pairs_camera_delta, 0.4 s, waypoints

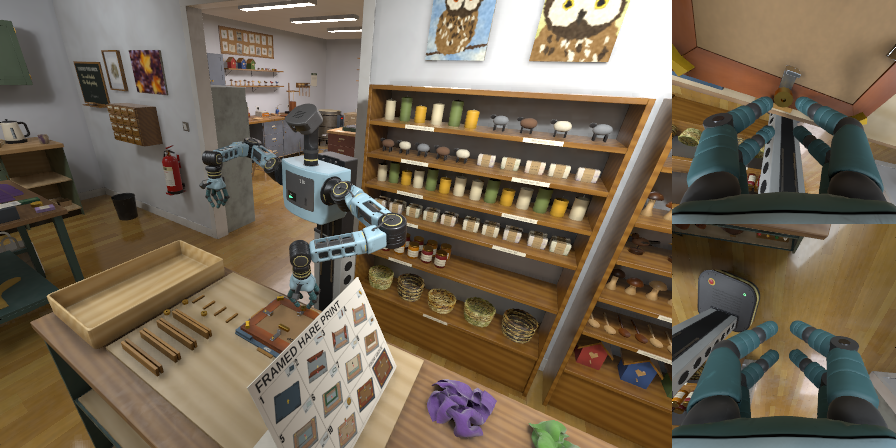R -567 -97 1515, -4 91 42, -91 -20 36, 12, tips 18 -14 131, 19 14 131, -19 14 131, -19 -14 131. L -110 270 1107, 0 80 60, -98 -11 15, 22, tips 19 19 131, 19 -19 131, -19 -18 131, -19 19 131. Base. Camera 787, 4 -91 -42

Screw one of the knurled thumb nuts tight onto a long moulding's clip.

R: position x=+0 y=+0 z=+0 grip=-1 index index_x=+0 index_y=+0 index_z=+0 middle middle_x=+0 middle_y=+0 middle_z=+0 ring ring_x=+0 ring_y=+0 ring_z=+0 | L: position x=-16 y=+5 z=-4 rotation rx=+2.3 ry=-53.4 rz=-24.9 index index_x=+0 index_y=+0 index_z=+0 middle middle_x=+0 middle_y=+0 middle_z=+0 ring ring_x=+0 ring_y=-1 ring_z=+0 | base forward=+0 left=+0 turn_left=+0.0
